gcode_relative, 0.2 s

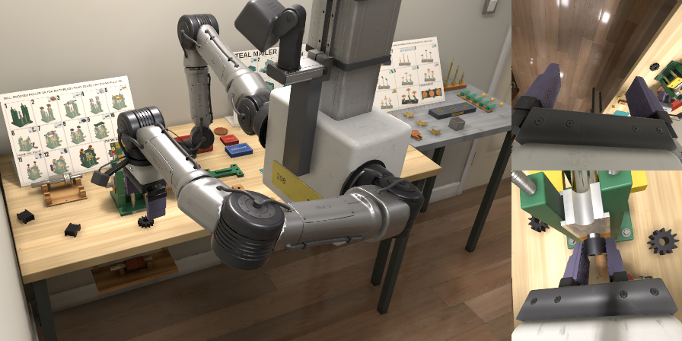R 178 -539 77, 75 -9 -66, -13 -99 0, 27. L 440 -87 359, 0 0 -100, 0 -100 0, 94. Base. Camera 813 783 1043, -51 -67 -54, -82 57 7

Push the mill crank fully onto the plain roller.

T1 G91 G1 X5.0 Y-0.7 Z0.0 A0.0 B0.0 C0.0 S17.2
